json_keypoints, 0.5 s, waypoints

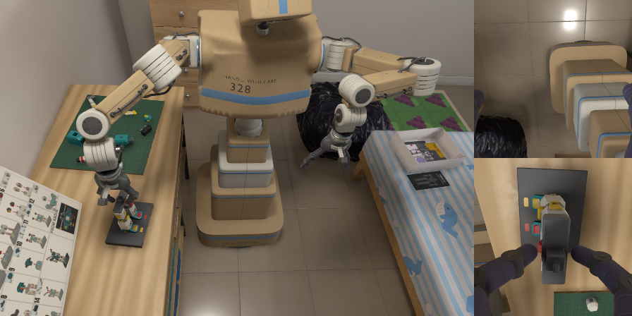R 459 -442 949, -1 -4 -100, -15 -99 4, 31, tips 0 -23 145, 0 25 147. L 345 220 967, 0 0 -100, 0 -100 0, 126, tips 0 75 146, 0 -74 147. Base. Camera 943 -171 1784, -61 9 -79, 6 100 7
{"right": {"points": [460.1, -437.9, 1068.7, 462.9, -416.9, 947.9, 455.4, -467.5, 949.7], "thumb": [0.0, -22.9, 145.1], "index": [0.0, 25.0, 146.5]}, "left": {"points": [345.7, 220.2, 1087.0, 345.5, 147.1, 967.1, 345.4, 293.2, 967.0], "thumb": [0.0, 74.6, 146.0], "index": [0.0, -74.0, 146.6]}, "base": [0.0, 0.0, 0.000]}

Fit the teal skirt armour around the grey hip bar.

{"right": {"points": [455.4, -441.6, 1098.3, 458.6, -418.3, 977.3, 450.0, -473.3, 979.3], "thumb": [0.0, -25.9, 145.3], "index": [0.0, 26.0, 146.5]}, "left": {"points": [346.0, 220.3, 1086.7, 345.6, 147.1, 966.8, 345.5, 293.2, 966.7]}}
